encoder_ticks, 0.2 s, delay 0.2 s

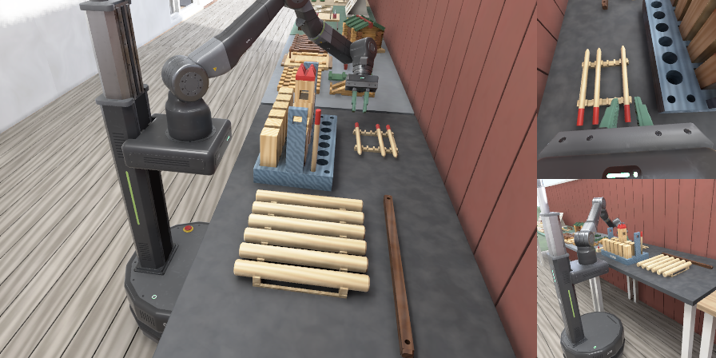R joints -38 65 57 -31 86 -42, 620 226 906, 0 -64 -77, -100 -1 0, 27. Torso joints 477. Base. Camera 487 -1086 1454, -12 82 -56, 99 15 1
1613,2788,2696,1700,3024,1566,27,477,0,0,2048

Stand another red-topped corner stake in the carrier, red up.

1607,2827,2666,1702,3017,1575,27,477,0,0,2048
